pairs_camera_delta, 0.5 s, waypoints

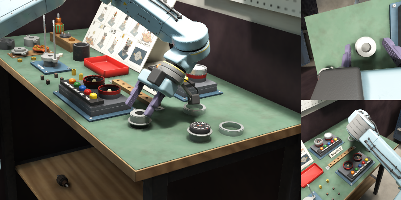R -6 26 1170, -53 85 -6, -58 -31 76, 69. Camera 496, 3 -93 -36

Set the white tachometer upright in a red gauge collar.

position x=+1 y=+27 z=+17 rotation rx=+0.3 ry=+0.0 rz=-0.1
